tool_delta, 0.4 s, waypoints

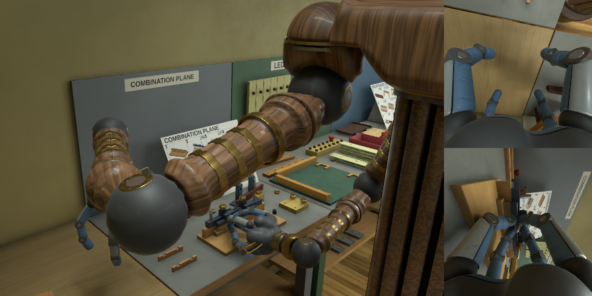R 48 659 1142, -68 8 73, 48 -70 52, 12, tips 0 -16 178, 16 0 178, 0 16 179, -16 0 178. L -251 558 865, 0 100 0, 99 0 13, 129, tips 0 74 179, 74 0 178, 0 -74 179, -74 0 179. Base. Camera 728, 0 33 94, 100 -1 0

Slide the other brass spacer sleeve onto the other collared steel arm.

R501501514500500500488t500507496i489499494m500488493r510500495 L500500500500500500501t500500500i500500500m500500500r499500500 B500500500
